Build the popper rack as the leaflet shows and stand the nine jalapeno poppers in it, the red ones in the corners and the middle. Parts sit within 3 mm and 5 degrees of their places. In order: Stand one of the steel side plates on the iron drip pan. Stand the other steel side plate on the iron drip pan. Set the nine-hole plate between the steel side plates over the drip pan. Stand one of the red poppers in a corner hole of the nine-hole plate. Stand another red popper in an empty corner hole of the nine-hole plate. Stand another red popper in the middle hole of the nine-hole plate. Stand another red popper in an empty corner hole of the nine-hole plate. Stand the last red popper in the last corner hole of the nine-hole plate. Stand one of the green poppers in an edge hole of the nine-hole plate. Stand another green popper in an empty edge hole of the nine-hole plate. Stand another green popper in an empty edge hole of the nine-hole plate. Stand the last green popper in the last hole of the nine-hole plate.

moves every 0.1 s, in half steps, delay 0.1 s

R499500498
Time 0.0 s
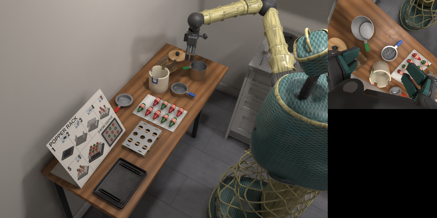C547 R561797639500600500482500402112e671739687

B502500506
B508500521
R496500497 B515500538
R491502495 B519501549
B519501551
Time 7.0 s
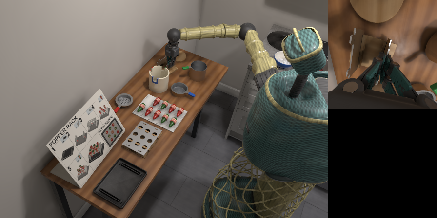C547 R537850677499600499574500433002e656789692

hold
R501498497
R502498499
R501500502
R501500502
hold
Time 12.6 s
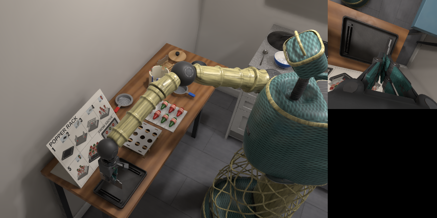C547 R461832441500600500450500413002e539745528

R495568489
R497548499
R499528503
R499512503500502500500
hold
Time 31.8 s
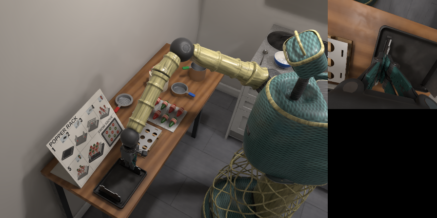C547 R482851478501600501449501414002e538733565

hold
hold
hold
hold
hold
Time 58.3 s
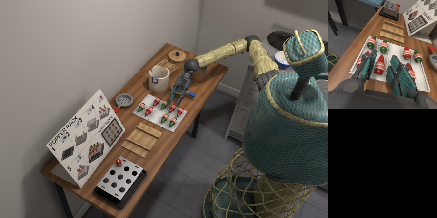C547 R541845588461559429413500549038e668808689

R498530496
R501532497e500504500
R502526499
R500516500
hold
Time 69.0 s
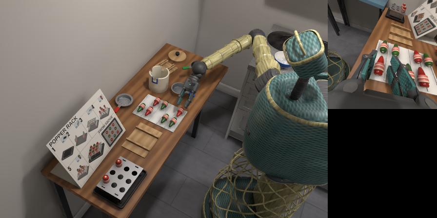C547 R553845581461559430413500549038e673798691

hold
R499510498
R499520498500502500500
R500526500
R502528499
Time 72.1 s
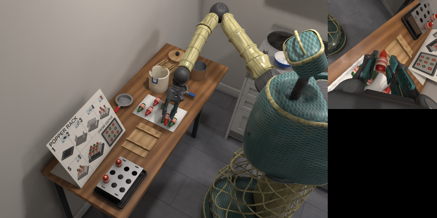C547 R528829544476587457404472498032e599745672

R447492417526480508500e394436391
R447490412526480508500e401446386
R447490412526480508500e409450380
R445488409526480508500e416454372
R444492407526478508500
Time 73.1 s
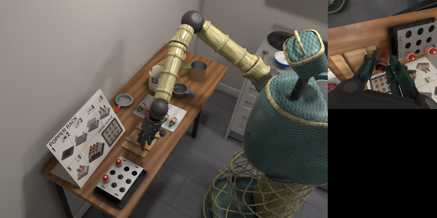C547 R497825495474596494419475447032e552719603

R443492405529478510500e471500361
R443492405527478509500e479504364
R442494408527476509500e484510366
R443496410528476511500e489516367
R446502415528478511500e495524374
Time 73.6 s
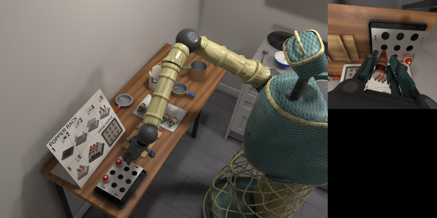C547 R480823468466593513435487425032e544720565

R462520440524480508500e496528400
R480536468521484507500e497524430
R491536491514488506500
R496528500507492505500
R499514503504496503500
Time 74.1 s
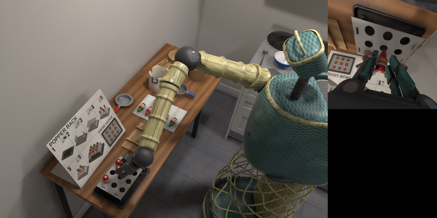C547 R473830456458587525448499414032e543727540

hold
hold
hold
hold
R501514502
R503528501
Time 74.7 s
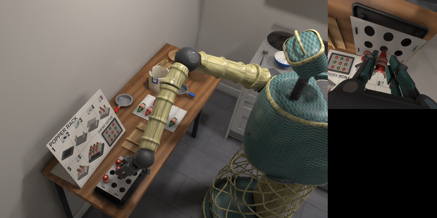C547 R473832456457587525449500414032e543727539

R504536498502500499500e493522495
R504536498
R504530498
R502520499500500500506
R502508499
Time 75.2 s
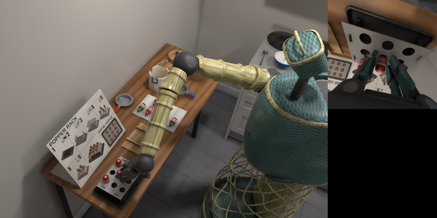C547 R474841456457587526449501414032e541732537

hold
hold
hold
hold
R500484500495504498500
R500466500489508496500
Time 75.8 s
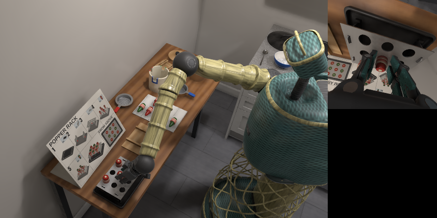C547 R474841456457587526449500414038e541732537

R503446510482516495500e500478547
R505438524477522493500e500476569
R509454547472524493500e500476591
R517478567471526492500e501480608
R520494583471526492500e503488621
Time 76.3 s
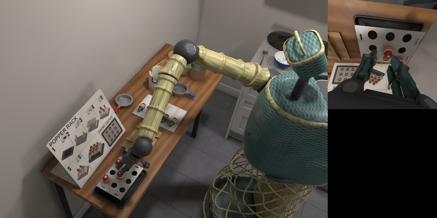C547 R476829463465593514434487426038e541726552

R523504593471526492500e505496631
R525508599471526492500e511502634
R525508599471526492500e519506635
R525508597471524492500e523514635
R525508597471524492500e529518635
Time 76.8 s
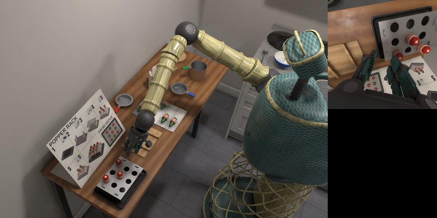C547 R483830489473596496417475450038e544725587

R525508599472526489500e537522631
R524508600472526489500e544530632
R524508600471526492500e553532632
R525508599471524492500e559536627
R524508600471524492500e567542625
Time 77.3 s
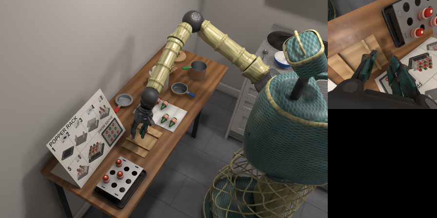C547 R490832516477594475406472479038e556731624

R524510600471526492500e573548618
R524510601473526491500e582548616
R526508601474524492500e588554609
R525508599472524493500e594560603
R524510600471524492500e600562596
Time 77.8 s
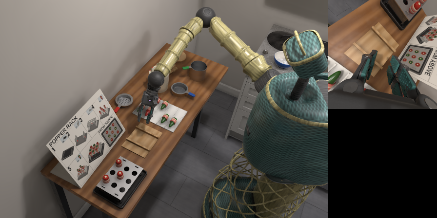C547 R497834544475587456403477510038e578744657

R524512601471524492500e604564587
R524512601471526492500e609564578
R526512601472526493500e610562567
R525514594474524492500e605562556
R517526567477520493500
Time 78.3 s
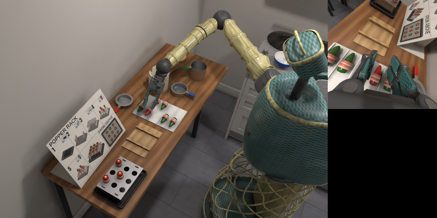C547 R504837572468574441408490538038e607761680

R507538539481516493500
R501536515487512495500
R499524503493508499500
R502512499497504499500
R502504499
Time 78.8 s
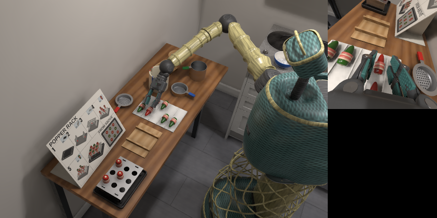C547 R506845580463567435413500549038e619770685

hold
hold
hold
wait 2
R500498496
hold
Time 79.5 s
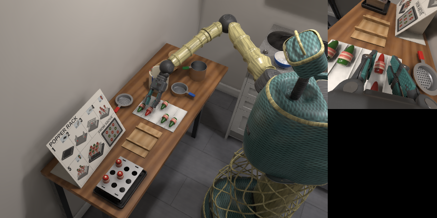C547 R506846580464567435413501549038e619771685

hold
R500500500
hold
R500504500
R502514499501500502500
R503524501
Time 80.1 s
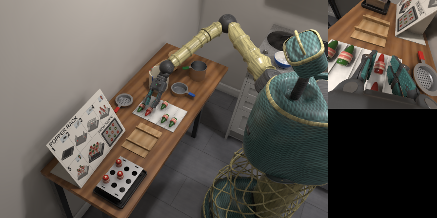C547 R506846580464567435413500549038e618770685

R501530502
R500526500498500501500
R499520498
R499512498
hold
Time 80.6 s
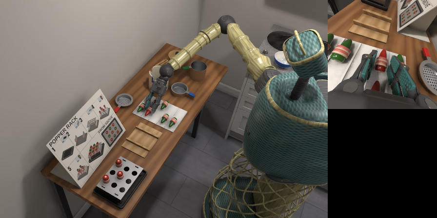C547 R506853581463566435413500549038e617772685

hold
R502498499500500500492
hold
hold
hold
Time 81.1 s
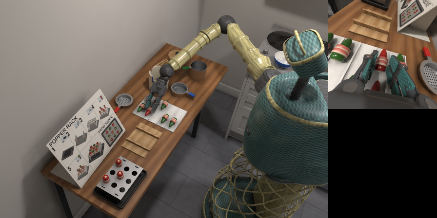C547 R506853581463566435413500549032e617772685

hold
hold
R499482498505498502500
R498462496510492502500
R498438486517486503500e491478495
R494424474523480507500
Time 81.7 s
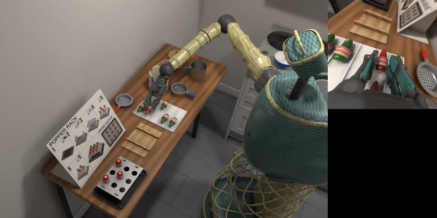C547 R506849580464568436412497547032e617770685

R487428455526476508500
R483440437528476507500
R480460417528476507500
R479476401529476508500e399436433
R476484394528476507500e394440422
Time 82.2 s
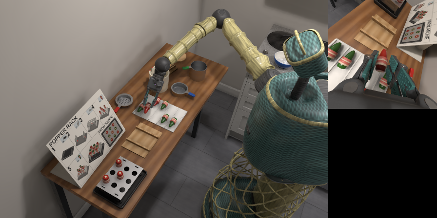C547 R502833567472580448405483524032e602756677

R476488394526476508500e396442413
R478488395526478508500e403440405
R480490394526478508500e408442398
R477488393526478508500e412448391
R477488393526478508500
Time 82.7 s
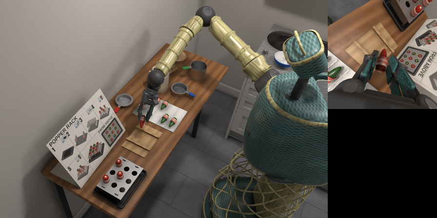C547 R495830538476590464404473497032e574740652

R477490393526476508500
R479490392524476508500e434460377
R480490394524478508500e442472379
R479490397526478508500e449472371
R478490395526478508500e455474366
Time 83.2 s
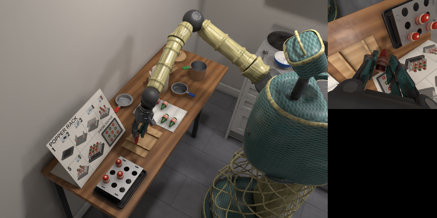C547 R489827509476595482409471469032e554728618

R479490392526478508500e462478365
R481492391526476508500e468484364
R480492394527476509500e476490363
R481492396525478510500e484494366
R480492394524478508500e490500365
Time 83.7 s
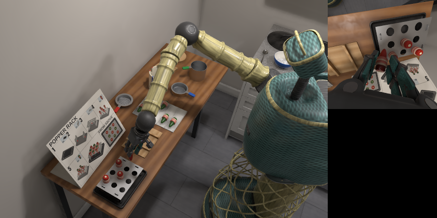C547 R482825479472596501421477443032e544723580

R480492394526476508500e495506365
R481494396527476509500e501512364
R482498398527476509500e506518370
R483504406524478508500e510524378
R488522435521480507500e510524406
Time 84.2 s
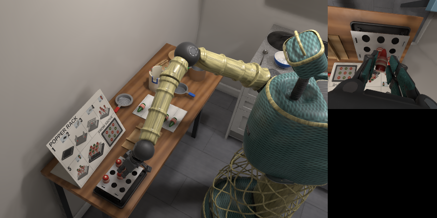C547 R477823450464592517438490423032e543726543

R495538467519482507500e506524439
R497536490512488506500e501518466
R497526499506494504500e499512485
R501512502
R502504499501498502500
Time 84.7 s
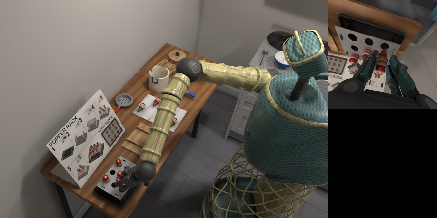C547 R475831440457587525449499414032e544732527

R500498500
hold
hold
hold
R501500502
hold
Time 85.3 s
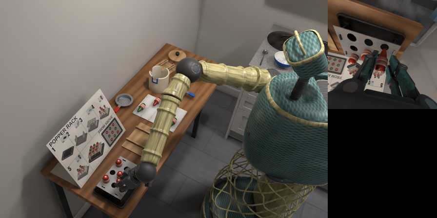C547 R475831440456586525450499414032e544732526

R499500503
hold
hold
hold
R505512497
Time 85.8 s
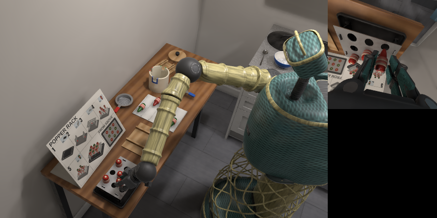C547 R475832441456586525450499414032e544732527

R509524496501502497500
R509534496
R506536495500500500500e495522494
R505530497
R504518498500500500506
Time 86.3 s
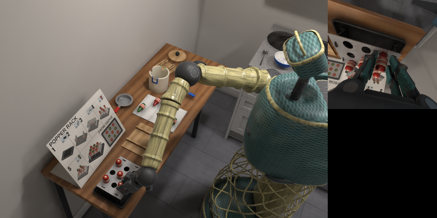C547 R477840440457587525449500414032e543736524

R502508499
hold
hold
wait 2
R502498499
hold
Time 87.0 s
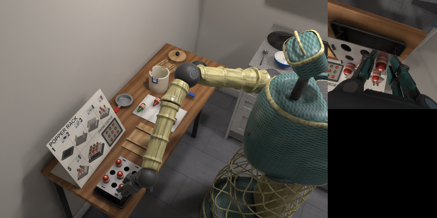C547 R477841439457587526449500414038e543737524

hold
R500502500
R500504500
hold
R500500500500500500492
R500500500
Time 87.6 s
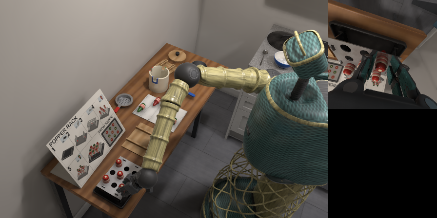C547 R477842439457587526449500414038e543737524

hold
hold
hold
R502496499
R504492498
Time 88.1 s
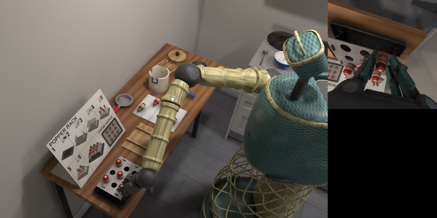C547 R477842439457587526449500414032e543737524

hold
R502498499
R500502500
R500506500
hold
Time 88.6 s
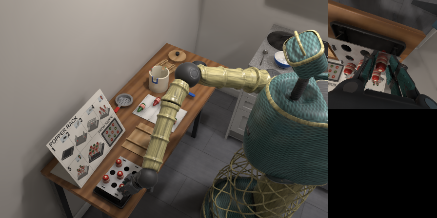C547 R478841439457587526449500414032e543737524

R502500499500500500506
hold
R500500500
hold
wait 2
R499482498497504499500
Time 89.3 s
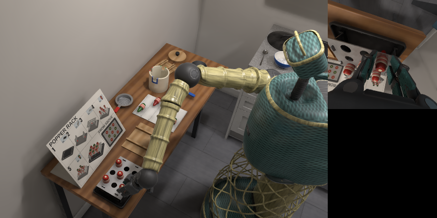C547 R478842439457587526449500414038e543737523

R501464502495508498500e501484515
R504442518490516498500e499472538
R509434542485526496500
R516456570482528495500
R523486593482526495500e493464601
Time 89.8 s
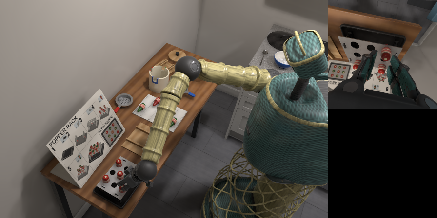C547 R479830443462589524439495421038e543730531

R525504603484526494500e491478611
R526508605486526494500e498480610
R526508605486524494500e501482608
R526508605486524494500e506484610
R526508605486524494500e511488610
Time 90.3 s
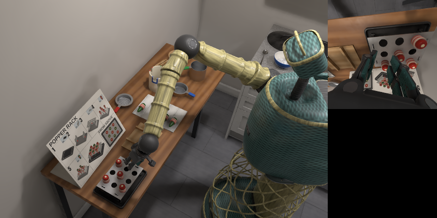C547 R486830473471594517420486442038e543721566

R526508605484526494500e514492613
R526508605485526496500e519494613
R524508606487524495500e523498613
R524508606486524494500e530500612
R524508606486524494500e535504614
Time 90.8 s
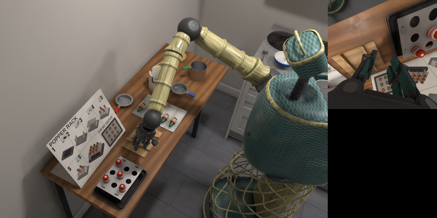C547 R493832499477597509409482462038e548720592

R525508608486524494500e540510616
R524506606487526495500e547512615
R524506606485526496500e552516613
R526508605484524494500e558520612
R526508605486524494500e564524609
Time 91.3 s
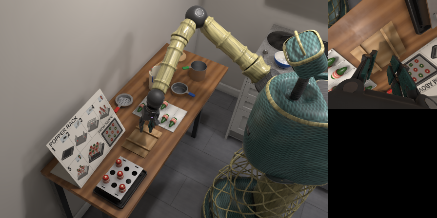C547 R500834529482598500402482488038e560723624

R524508606487524495500e569528607
R524506606487524495500e575532604
R524506606487524495500e580538601
R524508606487524495500e587540598
R524508606487524495500e590546590
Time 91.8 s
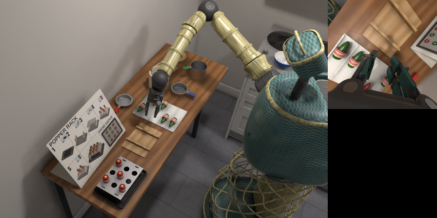C547 R507836558485598489402487513038e581731654

R526508605487522495500e594550585
R526508605487522495500e597554577
R524508604487524495500e599560572
R523510598487524495500e594562561
R518524578487522495500e572556543
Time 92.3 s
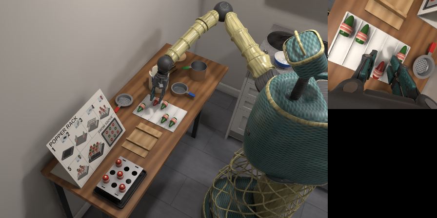C547 R514838588485597478407494536038e608746677

R512538552489518496500
R503536525495512498500
R499526507497508499500
R499512498
hold
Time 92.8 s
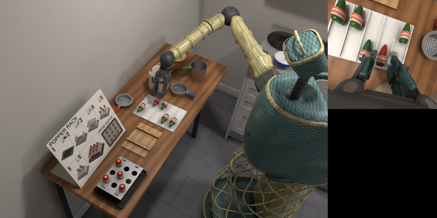C547 R517846601484595472413500549038e619756684

hold
hold
hold
R500498496
hold
hold
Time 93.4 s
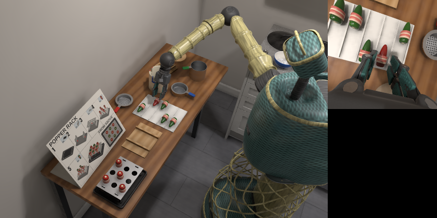C547 R517847600484595472413500550038e619756684

hold
R501508497
R501520497
R499528498
R499530498
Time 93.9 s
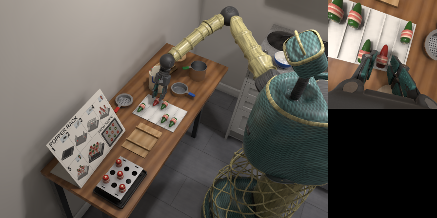C547 R517849600484595472413500550038e618756683

R502526499
R502516499
R502508499
hold
hold
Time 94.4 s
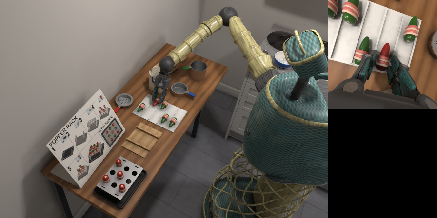C547 R517855600484595472413500550038e616757683

R499498498500500500492
hold
hold
hold
hold
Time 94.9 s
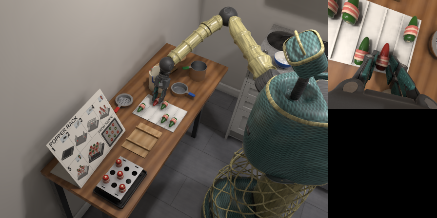C547 R517855600484595472413500550032e616757683

hold
R502484499503496501500
R501464497508492503500e501492497
R497440488518486505500e491472491
R493426477523480507500e477452480
R489428459526476508500e460438468
